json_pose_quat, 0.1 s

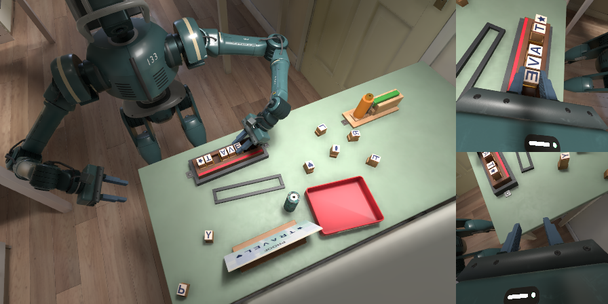R 453 -178 139, 19 64 -74, 96 -28 1, 45. L 417 234 68, 0 -74 -67, -100 1 0, 28. Base. Camera 871 63 884, -48 14 -87, 39 92 -7
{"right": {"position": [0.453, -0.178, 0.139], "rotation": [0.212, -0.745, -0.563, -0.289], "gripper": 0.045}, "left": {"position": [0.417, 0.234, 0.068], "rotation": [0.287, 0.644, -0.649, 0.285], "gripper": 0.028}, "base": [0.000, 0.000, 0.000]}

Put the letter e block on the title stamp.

{"right": {"rotation": [0.213, -0.745, -0.563, -0.288]}, "left": {"position": [0.417, 0.234, 0.069], "rotation": [0.290, 0.644, -0.647, 0.287], "gripper": 0.045}}
